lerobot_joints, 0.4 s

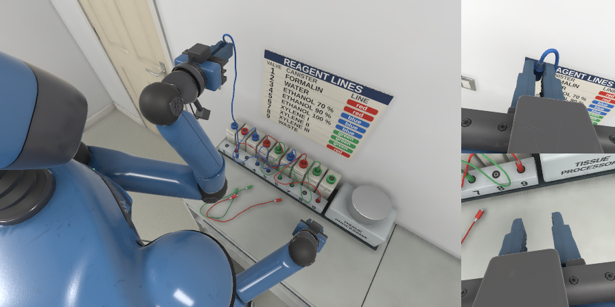R joints 26 -12 128 17 -77 -24, 467 -330 205, 67 0 -74, 0 -100 0, 34. L joints -50 58 137 -63 -103 -13, 478 38 761, 98 17 -10, 18 -98 0, 12. Torso joints 786. Base. Camera 106 -301 1065, 41 39 -82, 62 -78 -6
{"right_j1.pos": 25.5, "right_j2.pos": -12.0, "right_j3.pos": 127.5, "right_j4.pos": 17.1, "right_j5.pos": -76.9, "right_j6.pos": -23.5, "right_grip.pos": 36, "left_j1.pos": -50.4, "left_j2.pos": 57.7, "left_j3.pos": 137.0, "left_j4.pos": -62.6, "left_j5.pos": -102.9, "left_j6.pos": -13.2, "left_grip.pos": 13, "t1.pos": 786.2, "forward.pos": 0.0, "left.pos": 0.0, "turn_left.pos": 0.0}

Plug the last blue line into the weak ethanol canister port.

{"right_j1.pos": 25.6, "right_j2.pos": -12.0, "right_j3.pos": 127.5, "right_j4.pos": 17.1, "right_j5.pos": -76.9, "right_j6.pos": -23.5, "right_grip.pos": 36, "left_j1.pos": -50.4, "left_j2.pos": 57.7, "left_j3.pos": 137.0, "left_j4.pos": -62.6, "left_j5.pos": -102.9, "left_j6.pos": -13.2, "left_grip.pos": 0, "t1.pos": 786.2, "forward.pos": -0.2, "left.pos": 0.0, "turn_left.pos": 0.0}
